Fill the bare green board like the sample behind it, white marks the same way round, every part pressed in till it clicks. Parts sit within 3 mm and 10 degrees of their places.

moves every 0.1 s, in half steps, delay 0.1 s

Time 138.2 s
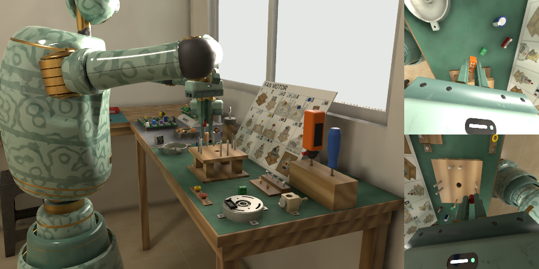C514 R502558511500600499418499443013e497507439 L504578548500600500600500500014e468528611

hold
R500500500500498500500
hold
hold
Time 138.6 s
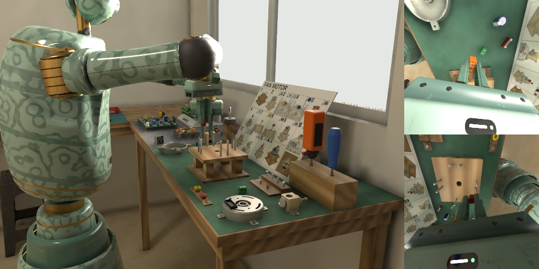C514 R502558511500600499418500442013e497507439 L504578548500600500600500500014e468528611

hold
B501504506
B502510517
B503518529
B505525541
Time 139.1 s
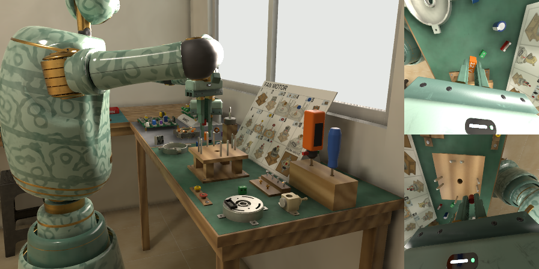C514 R502558518500600500420500439013e500507449 L502578555500600500600500503014e463528619

B506531551
B506536559
B506540566
B506544572
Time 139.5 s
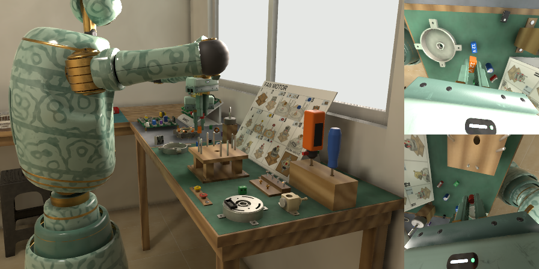C514 R499558551500600499431500427013e508507486 L493578588500600500598500520014e442528646

B507546575
B507547576
B507546576
B506544573
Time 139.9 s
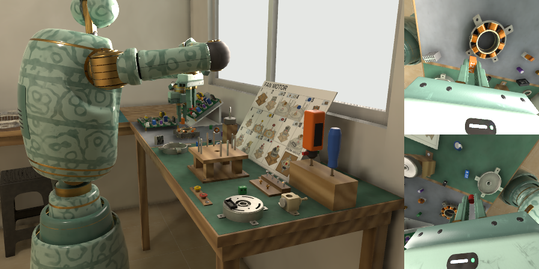C514 R485558597500600499450499413013e509507535 L471578631500600500591500541014e407528676

B506541568
B506538561
B506533553
L501498498 B505526544
